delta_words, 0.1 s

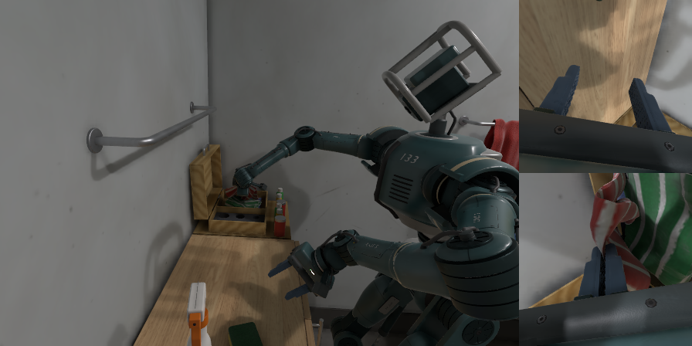R -57 462 1266, -4 49 87, -3 87 -49, 3. L 72 485 630, -66 69 29, -63 -72 28, 58. Base. Camera 585, 1 30 95, 100 -3 0

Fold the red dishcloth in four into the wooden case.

R left 1 up 1 tipaway 0 close 3 L right 0 B500500500
